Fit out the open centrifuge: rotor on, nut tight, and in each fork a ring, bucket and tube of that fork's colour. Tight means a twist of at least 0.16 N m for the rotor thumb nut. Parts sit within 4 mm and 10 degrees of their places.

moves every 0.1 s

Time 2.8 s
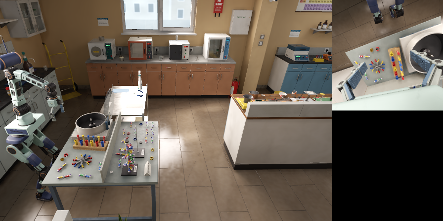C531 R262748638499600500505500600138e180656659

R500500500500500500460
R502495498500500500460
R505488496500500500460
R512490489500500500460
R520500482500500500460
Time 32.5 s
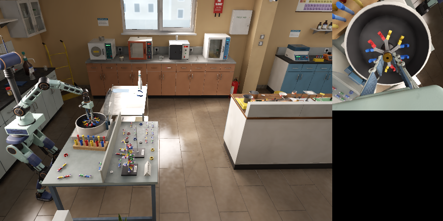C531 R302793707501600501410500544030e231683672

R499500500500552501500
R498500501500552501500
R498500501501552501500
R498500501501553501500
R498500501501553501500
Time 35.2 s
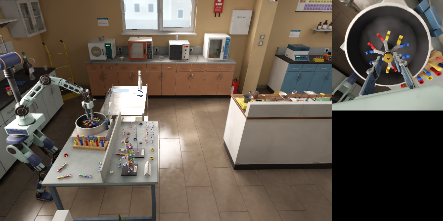C531 R302793707500600500594500466040e224684695

R501500499500446500500
R501500500500444500500
R500500500500443500500
R500500500500445499500
R500500500500445499500
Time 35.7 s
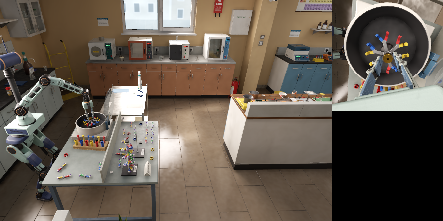C531 R302793707501600500578499563040e226683687

R500499500499443500500
R500500500499444500500
R500500500500445500500
R500500499500445500500
R500500500500445500500
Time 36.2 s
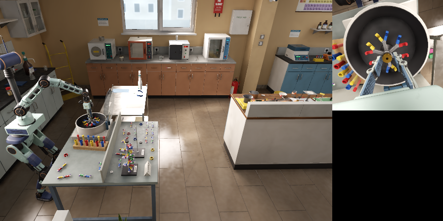C531 R302793707501600500484500599040e228683679

R500501500500445500500
R500500500499444499500
R500500500499444499500
R500500500500444500500
R500500499500445500500
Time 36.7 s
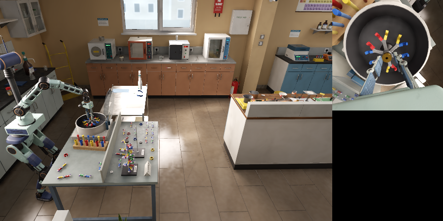C531 R302793707500600501406500535040e231684672

R500500500500444500500
R499500501499444500500
R500500500499445499500
R500500500500445499500
R500500499500443500500
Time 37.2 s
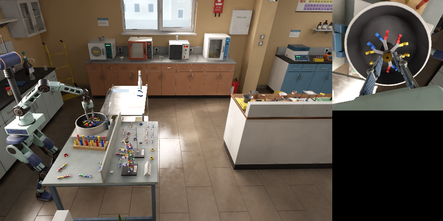C531 R302793707500600500422500437040e234686664

R500501499500444500500
R500500500500445500500
R500500500500445500500
R500500500499448499500
R500501500500467499500
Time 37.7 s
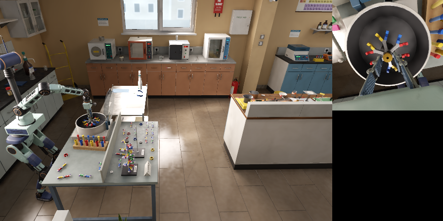C531 R302793707500600500514500401040e237690657

R500500500500488500500
hold
hold
R499500500500504500480
R500500500500509500500
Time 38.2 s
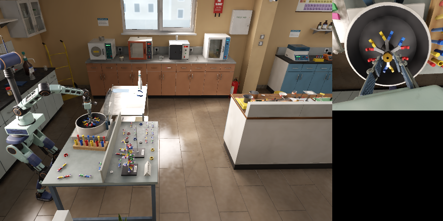C531 R302793707500600500523500403039e237691656

R500500501500525500500
R500500501500542500500
R500500501501551500500
R500500501501553500500
R500500500501551501500
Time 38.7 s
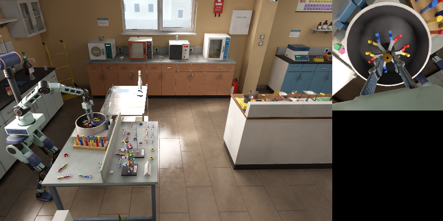C531 R302793707500600500451500413030e235688662

R500500500501552501500
R500500500500552500500
R500500500500552500500
R500500500500552500500
R499500500500552500500
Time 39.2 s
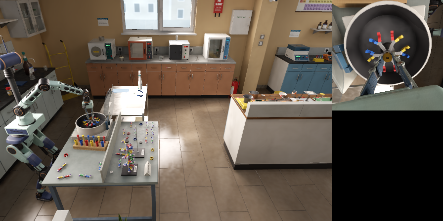C531 R302793707500600501400500492030e232685669

R499500500500551501500
R499500500501552501500
R499500500500552501500
R498500500500552501500
R498500500500552501500
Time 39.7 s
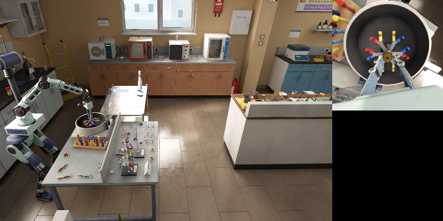C531 R303793707501600501436500577030e230683676

R498500501501552501500
R498500501501552501500
R498500501500552501500
R498500502500552501500
R498500502501551501500
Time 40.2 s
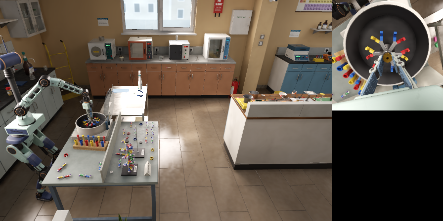C531 R302793706501600500528500596029e227683683

R498500502501552501500
R498500502501552501500
R498500502501552500500
R498500502501552500500
R499500502501552501500
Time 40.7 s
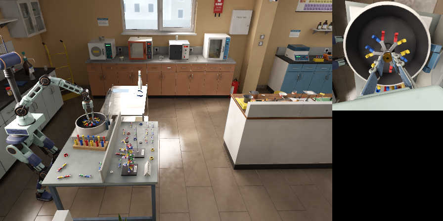C531 R302793706501600499595500531029e225683691

R499500502501552500500
R499500502501551500500
R499500502501549500500
R499500502501530500500
R499500502501511500500
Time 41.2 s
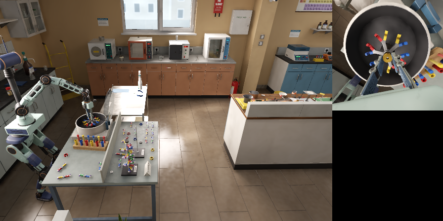C531 R302793706500600499586499449029e224685697

hold
hold
R499500502500496500511
R499500502500490500500
R499500502500472500500
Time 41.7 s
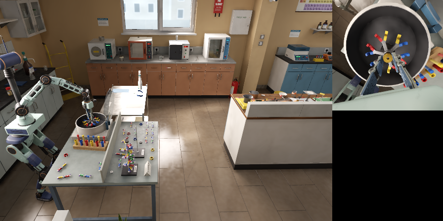C531 R302793707500600499588499453036e223685697

R500500500500454500500
R500500499500446500500
R500500499500443500500
R500500500500443500500
R500500500500444500500
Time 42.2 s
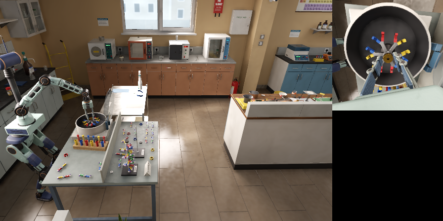C531 R302793707500600500589500546040e225683689

R500500500499445500500
R500500500499444499500
R501500500500443499500
R500500500500444500500
R500500500499444500500
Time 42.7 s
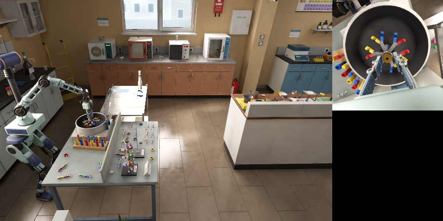C531 R302793707501600500505499600040e228682681

R500500500499444500500
R500500499500444500500
R500500499500444500500
R500500500500444500500
R500500501500444500500
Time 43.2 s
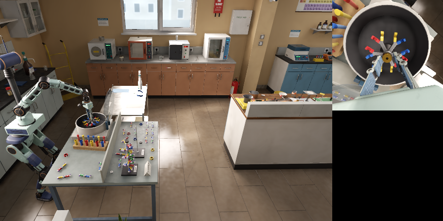C531 R302793707500600501416500554040e231683674

R500500500499444499500
R500500500499445499500
R500500500500445500500
R500501499500444500500
R500500499500443500500
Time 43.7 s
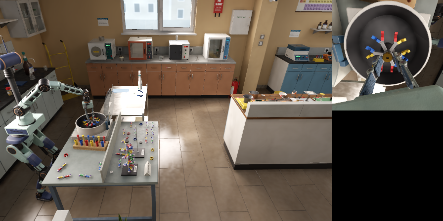C531 R302793707500600501411500454040e233686666

R499500500499444500500
R500500500499445499500
R500500500500444499500e507509483
R500501500500444500500
R501501500500448500500
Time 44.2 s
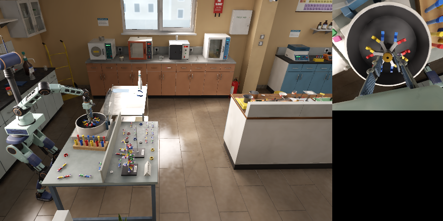C531 R302793706500600500495500400040e237690658

R500500501500467500500
hold
hold
hold
R500500500500503500480
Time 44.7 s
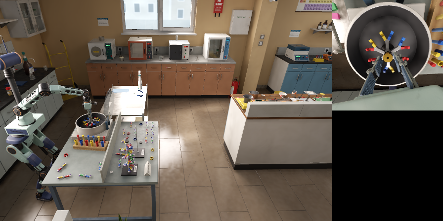C531 R302793707500600500524500403040e238692656

R500500500500509500500
R499500500500527500500
R499500500500546500500
R499500501500555500500
R500500501501556501500
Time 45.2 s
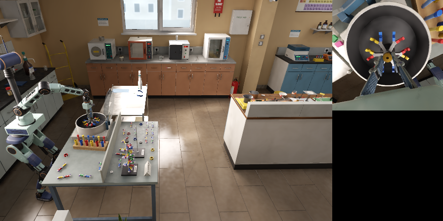C531 R302793707500600500465500406029e236689660

R500500501501556501500
R500500500500556500500
R499500500500556500500
R499500500501556500500
R499500500501555500500
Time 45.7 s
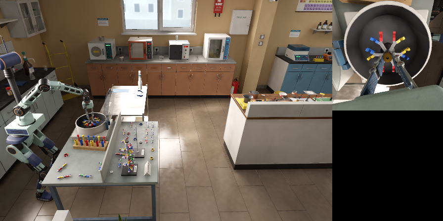C531 R302793707500600501402500483029e233685668

R499500500501556501500
R499500500500556501500
R499500501500556501500
R499500501500556501500
R498500501501556501500
